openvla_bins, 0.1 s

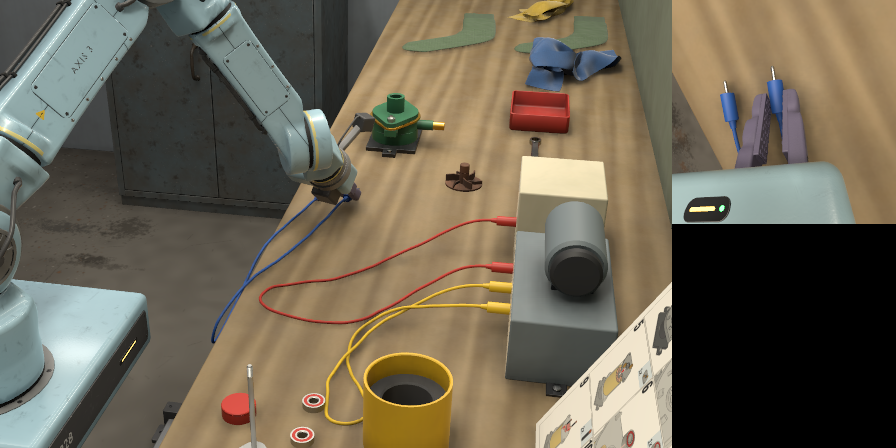R 25 -50 1511, 36 34 87, 86 23 -45, 12. Base. Camera 1551, 0 -88 -47

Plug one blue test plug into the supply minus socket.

131 118 121 127 139 135 0 128 128 128
